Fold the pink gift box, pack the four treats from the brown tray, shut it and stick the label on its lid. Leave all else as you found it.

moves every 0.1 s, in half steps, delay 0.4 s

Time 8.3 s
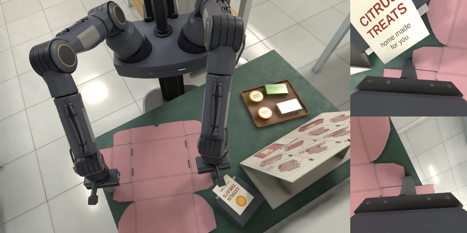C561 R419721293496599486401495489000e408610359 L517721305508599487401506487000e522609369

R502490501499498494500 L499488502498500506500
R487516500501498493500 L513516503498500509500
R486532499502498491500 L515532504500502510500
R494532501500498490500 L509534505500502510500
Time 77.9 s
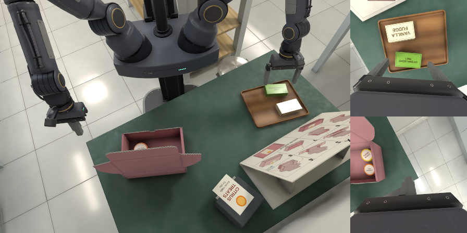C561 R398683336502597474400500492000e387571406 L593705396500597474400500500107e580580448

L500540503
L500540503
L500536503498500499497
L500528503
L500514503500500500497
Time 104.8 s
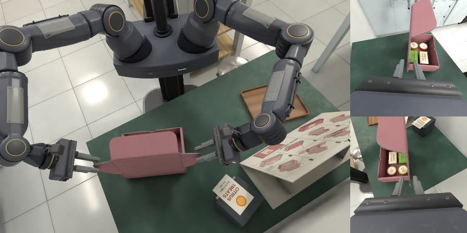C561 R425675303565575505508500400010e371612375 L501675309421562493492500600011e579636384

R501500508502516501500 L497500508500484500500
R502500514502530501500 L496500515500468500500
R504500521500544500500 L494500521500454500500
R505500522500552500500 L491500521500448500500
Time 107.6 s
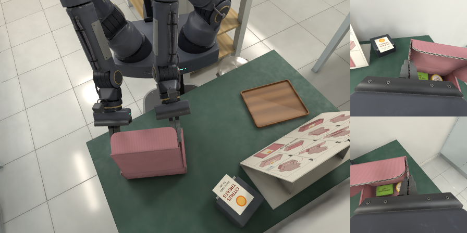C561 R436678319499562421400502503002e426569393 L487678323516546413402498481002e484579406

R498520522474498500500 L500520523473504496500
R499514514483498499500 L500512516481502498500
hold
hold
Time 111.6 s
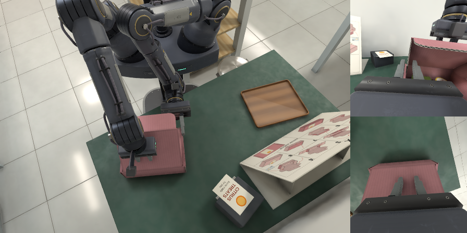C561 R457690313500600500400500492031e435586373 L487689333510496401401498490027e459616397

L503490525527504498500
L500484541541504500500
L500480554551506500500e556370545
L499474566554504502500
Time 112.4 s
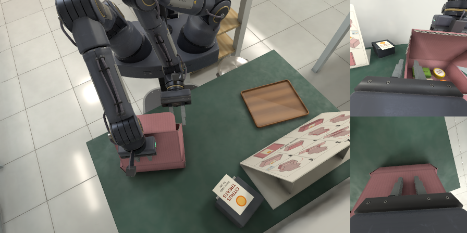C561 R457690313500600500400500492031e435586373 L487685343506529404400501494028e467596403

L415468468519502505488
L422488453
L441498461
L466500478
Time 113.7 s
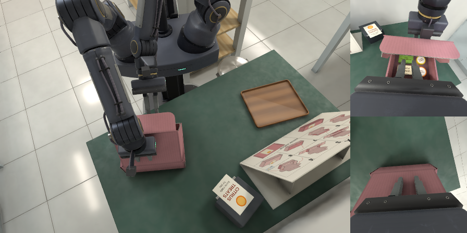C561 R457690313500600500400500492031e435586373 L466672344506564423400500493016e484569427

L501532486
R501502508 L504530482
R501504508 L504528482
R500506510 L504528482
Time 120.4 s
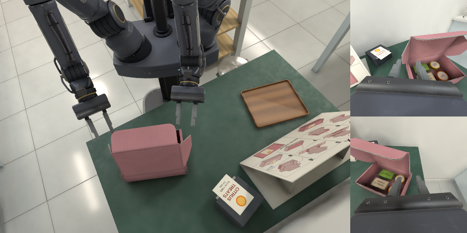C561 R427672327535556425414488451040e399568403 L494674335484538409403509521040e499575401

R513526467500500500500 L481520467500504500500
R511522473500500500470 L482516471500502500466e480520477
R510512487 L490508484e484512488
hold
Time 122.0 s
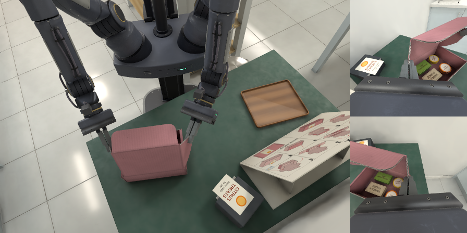C561 R431678317533560427412491454002e403572392 L495678322461546420414513550002e525577393

R513498500507530495500 L480496499504450508500
R515498504502534494500 L480498502499450507500
R514504511492532494500 L483504509489460507500
R511512522478526493500 L487512520475472506500
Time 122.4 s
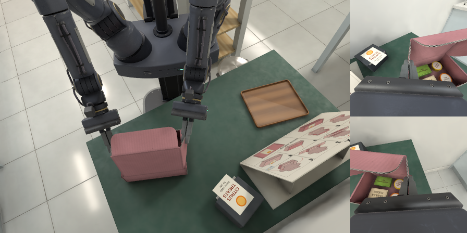C561 R433677315521565427405497470002e412569394 L492677321484550415402505522003e510574397

R504520531465514493500 L492520529462484500500
R495528535457502496500e548566421 L497526533455498495500
R494528533460496499500e547584409 L499526533459506493500
R497522526467496499500e541586420 L500522528464506494500
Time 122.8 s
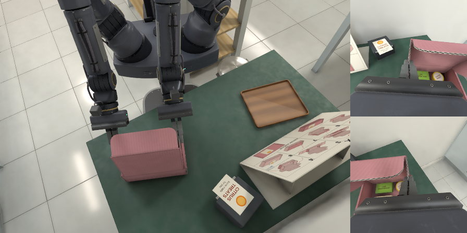C561 R436678316504563422400501496002e433570393 L488678322514547413401499483002e482580406

R499514517478496498500e525564446 L499514520475502496500
R498506509
hold
hold
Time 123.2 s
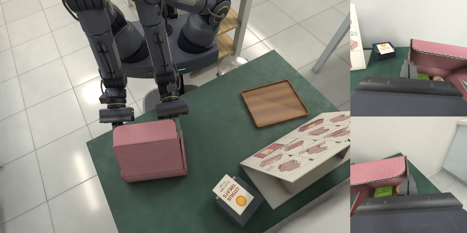C561 R435683323504537407400503497002e442586375 L487683328516520403402496483002e466598402

hold
L502498501497500500526
hold
hold
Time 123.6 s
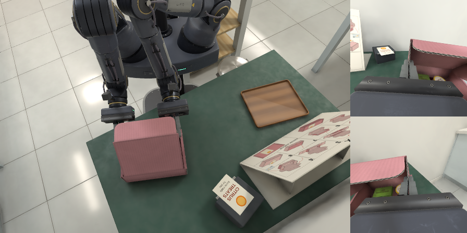C561 R435685324506531405400504495002e443590372 L486685330516513402401497484002e464601402

hold
hold
hold
L502498514500504497500
L505496535501512493500
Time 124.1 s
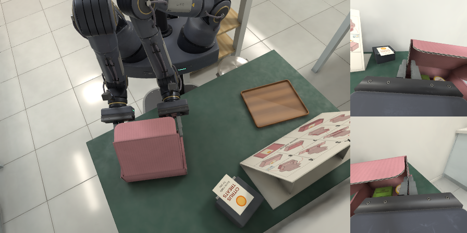C561 R435685324506531405400504495002e443589373 L487685330516512402401496484026e464602402

L515484545509514492500
L529464546524508499500
L538446535536502503500e574374559
L540432527546498506500e590358602
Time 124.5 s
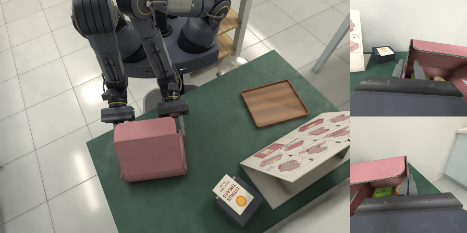C561 R435685324506531405400504495002e443589373 L487684332514512402401498486028e463602403

L527426514547494505503e596374627
L502420501545496505500e581408633
L482432496536498506500e547450604
L481460498519500505500e532476546
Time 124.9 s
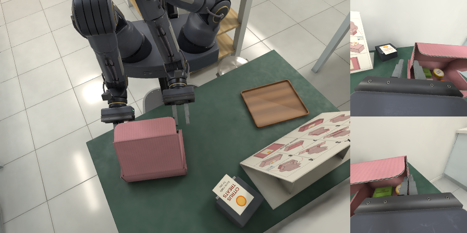C561 R435685324506531405400504495002e443589373 L492678339508527404400501491028e471586409

Le532486498
Le540488478
L502500501500500500500e546488475
L496500502500500500503e541490474
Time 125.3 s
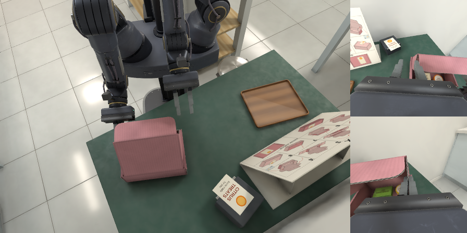C561 R435685324506532405400504495002e443589373 L494662340509556418401500489031e488566435

L462500490506500499500e490504490
L422500479508500499504e443520504
L396502473509500502500e437526496
L402508476509500502500e457522476
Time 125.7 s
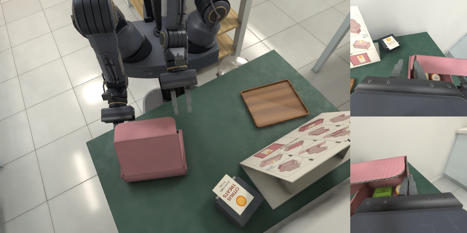C561 R435685324506532405400504495002e443589373 L492661340508558419401500489034e498563431

L436520485
L472532493
L493532499
L500526503
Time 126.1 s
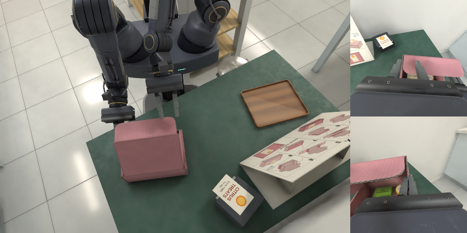C561 R435685324506532405400504495002e443589373 L478661336509562422401500489038e489566431

L502514504
hold
hold
R502498501500500500526
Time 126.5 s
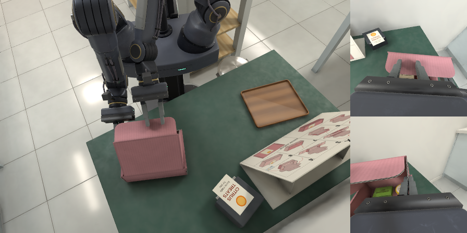C561 R435685324506532405400504495002e443589373 L469667333509564424401500489038e481571427

hold
hold
hold
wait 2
R501498506
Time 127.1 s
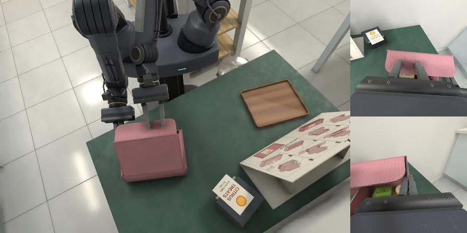C561 R435685324506531405400503495002e443589373 L469669333508564423401500489038e479572427

R495494519498494503500
R488486534498486509500
R465470534498486509500
R445456520499490507500 L500500503
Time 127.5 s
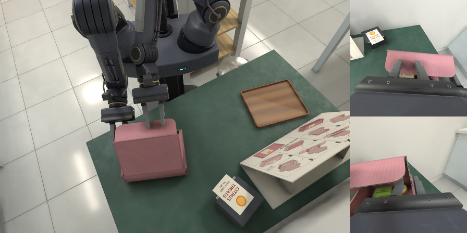C561 R435685324506531405400504495028e443589373 L469669333508564424401500489038e479572427

R445460495515496507500 L501502506
R461470472531502506500e456406600 L501504508
R481482462542506508500e481418608 L500506510
R497492459549506509500e486440591 L503508510
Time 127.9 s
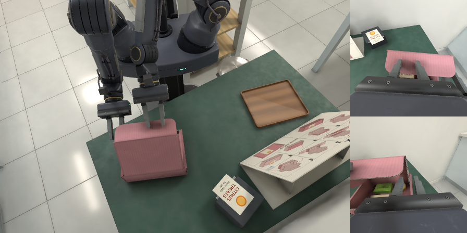C561 R430680330512531406401499487028e436585375 L469669333508564424401500489038e479572427

R504496460552508508500 L503506510
R506496461552508508500 L501508511
R509498463552508508500 L498508512
R511498463552508508503 L500508510
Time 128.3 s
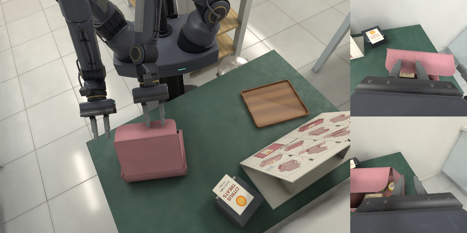C561 R422675325510549413401497487028e430571391 L469670334508564423401500489038e478572428

R532504466552506508500 L500508510
R557516474552504505500 L501510511
R583526482547500502500 L502510514502502501500
R597532488541498500503 L501508511
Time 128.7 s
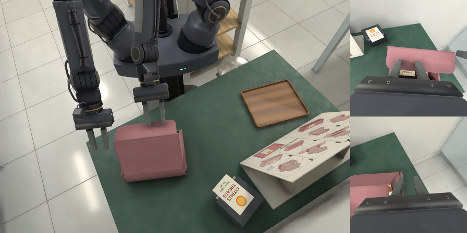C561 R424675315503578437401496490028e422566399 L469671336508564423401500489038e477573429

R600536490538498497503 L501508511500500500500
R597536490535500497500 L500508510e487508507
R577534500528500500500 L500506510
R558532513521498499500 L501504508
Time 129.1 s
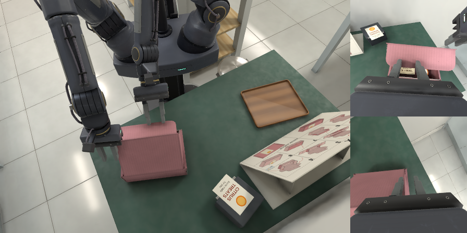C561 R435677308498595470400495492028e420573386 L469673338508564424401500490038e475574430

R529528521511500499500 L501502506
R507520523
R499510517
hold
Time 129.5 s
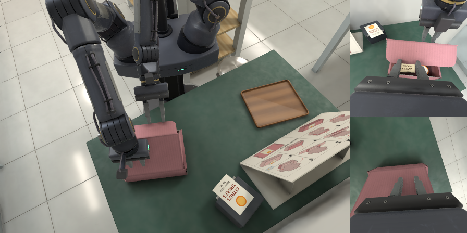C561 R454685306499600495400499490031e431586373 L469675340508564424401500490038e473575431

hold
hold
R501498506 L502510494500502500500
R501498508500502500500 L502524488
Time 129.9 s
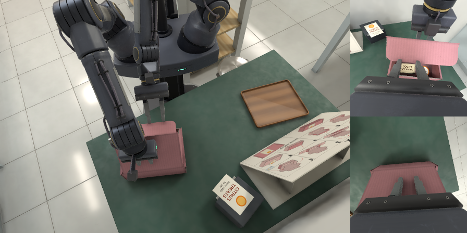C561 R458690310500600500400500490031e433588371 L468676341508564424400500490038e473575432

R501500511 L501530486500502500500
R498502512 L501528486
R498504512 L503528487
R499508514 L503530490
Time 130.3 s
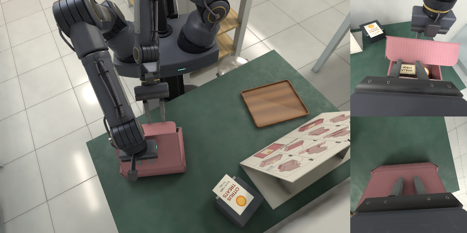C561 R458690310500600500400500490031e433588371 L469677340507564424400500491038e472577429

R498510519 L501530496
R497512520 L502528501
R497514520 L502528507
R496514518 L503524510
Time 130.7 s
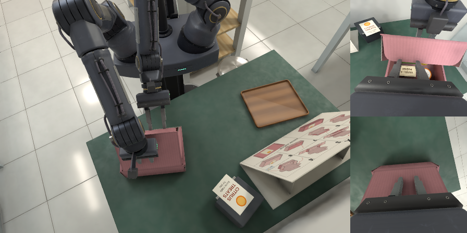C561 R458690311500600499400500491031e433588372 L469683337506564424400500492038e472579423

L502514507
hold
R498506509
hold
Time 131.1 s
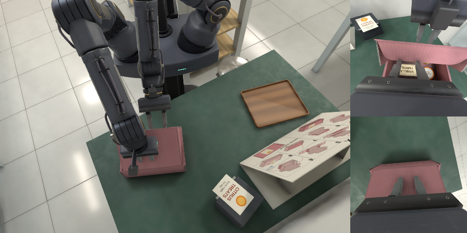C561 R458692314500600499400500491031e433587373 L469690337506565424400500492038e470583417

R500506510 L500498503
R499508514 L499504507
R501512518502502501500 L500512513
R501514521 L500516516
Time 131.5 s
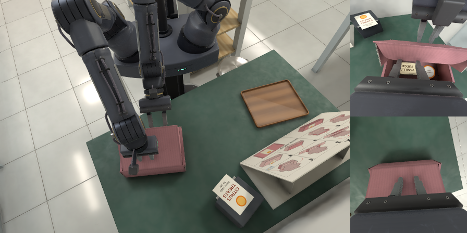C561 R458693314500600499400500491031e433587373 L469692337506565424400500492038e470583417

R501514521 L502516514
R501516518 L502516514
R499518517 L502518514
R499518517 L500518516
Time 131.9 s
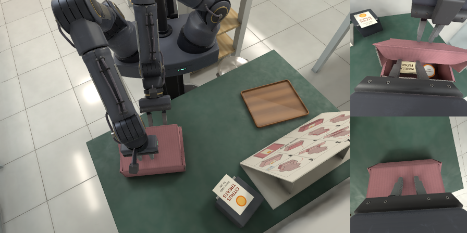C561 R458693315500600499400500492030e433586373 L468693339506565424400500492038e469584416

R499518517 L501516518
R499514517 L500502526
R500512513 L499486533
L498476532
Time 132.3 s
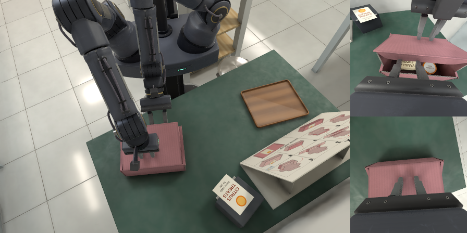C561 R458696318500600499400500492030e433586373 L468697342506565424400500492038e468586415

R499506507 L500478526
L500486516
L501494508
hold
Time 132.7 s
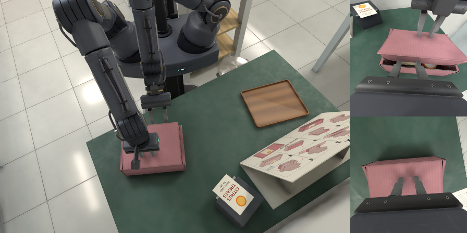C561 R458698319500600499400500492030e434587373 L468698348506565424400500492038e467585419

hold
R501506506 L515490510500502500500
R501510508 L532480515500502500496
R501514508 L553476517497502500500
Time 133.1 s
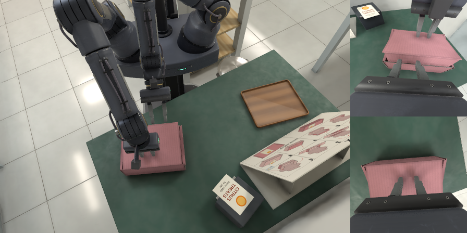C561 R458698320500600500400500492030e434587373 L468696351506564424400500492038e467584421

R501518508500502500500 L570474515497500500487
R501518508 L577478510497500500500
R501516508 L574484503496500499496
R501514506 L561490500496500499500
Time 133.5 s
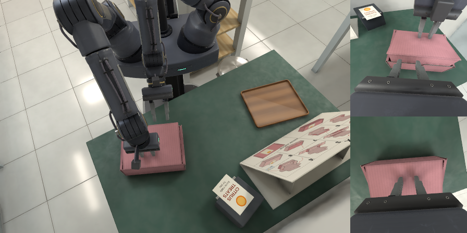C561 R458699320500600500400500492030e434587373 L471694352506564424400500493038e470581421

R501510506 L540494498
L520496501
hold
hold
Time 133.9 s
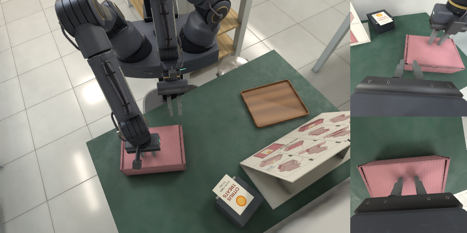C561 R458702321500600500400500493031e435588372 L486689354505563422400500493022e481576415

hold
hold
hold
hold
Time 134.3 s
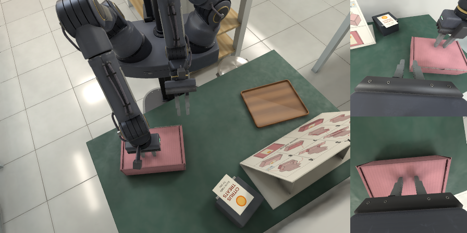C561 R458702321500600499400500493031e435588372 L492688354505562422400500493022e484575412

hold
R498486506 L512500489493492515500
R491464505 L527498476486484530500
R473444496 L537498466483480538500
R449436493 L540496463481476543500
R429444490 L540496463481476546500
R417452485 L542496460481476546500
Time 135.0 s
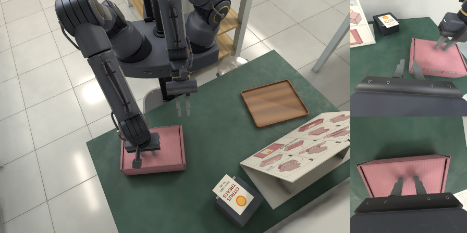C561 R458701321500600500400500493031e434588372 L493689352504560420401493489022e485576410

R414458483 L539500457480474545500
R420464485 L536502457480474545500
R437472489 L535504456482474545500e542538454
R461480494 L532506456484474543500
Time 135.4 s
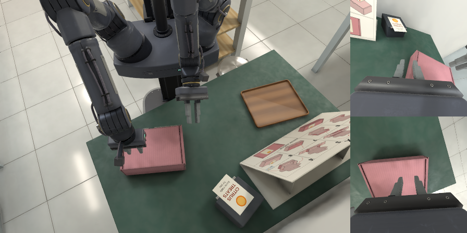C561 R446688319500600500400500493031e427581377 L502688343501549413412460476022e497580395

R481488498 L529510454482472545500
L526514452482472545500
L523516449484472543500
L521516451485472542500
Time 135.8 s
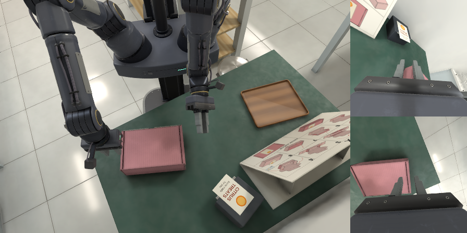C561 R431682316500600500400500493031e417579380 L509689333505538408436430468022e508588384

L520518449485470544500
L519520451485470544500
L518520448484470543500
L517522447485472542500
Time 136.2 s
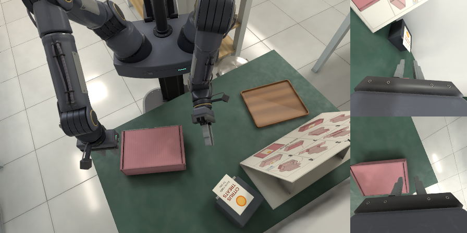C561 R429681315500600500400500493031e416579380 L515693320515528405475408469022e518599374

L512526453489482530500e511538483
L506526464495490516500
L501516480
L499504494
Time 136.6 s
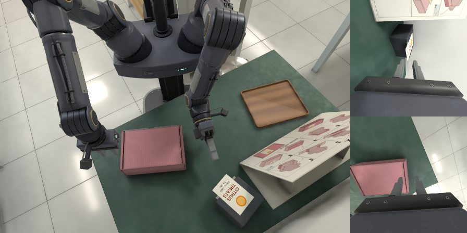C561 R429681315500600500400500493031e416579380 L518697310526525407508403476022e522605370

hold
hold
hold
hold
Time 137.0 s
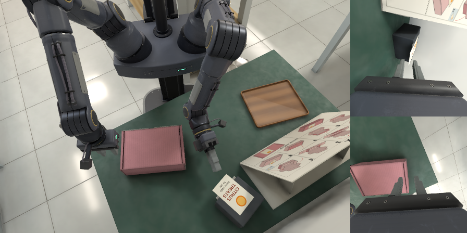C561 R429681315500600500400500493031e416579380 L520701303530525408520404481022e524612368

R499500502
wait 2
R500498503
hold
L501498498
L504500485
L509502469500500500497
L511502463
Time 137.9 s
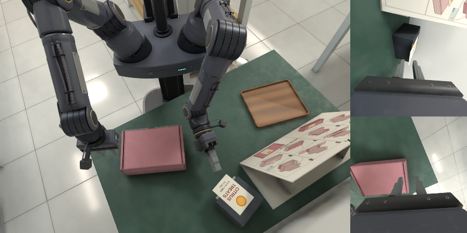C561 R429681316500600500400500493031e416579380 L520701303530525408520404481022e524612368

L511502467
L510500472
L507498478
L504498488499500502481
